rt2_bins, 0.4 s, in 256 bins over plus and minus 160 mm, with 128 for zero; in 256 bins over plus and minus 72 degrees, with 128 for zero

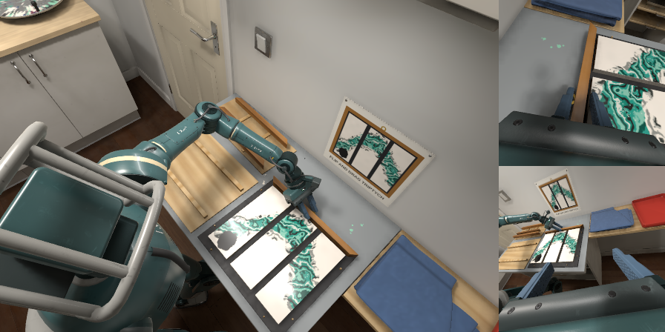R 323 -359 306, 57 67 -48, 71 -69 -12, 110. L 554 195 45, 36 -56 -75, -85 -53 -1, 30. Base. Camera 284 -185 958, 8 55 -83, 99 -15 -1

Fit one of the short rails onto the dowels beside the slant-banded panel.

0 128 128 128 128 128 128 0 126 138 156 130 129 128 185 128 128 128
